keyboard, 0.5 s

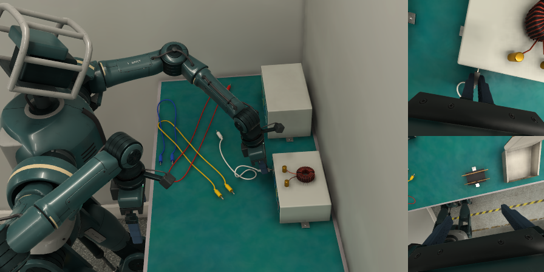R -222 987 857, 0 100 0, 1 0 -100, 110. L 93 1295 1304, 24 97 0, 1 0 -100, 10. Base. Camera 1344, -5 66 75, 100 8 0

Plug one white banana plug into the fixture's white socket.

L> d21 r1 w1 l1 x10
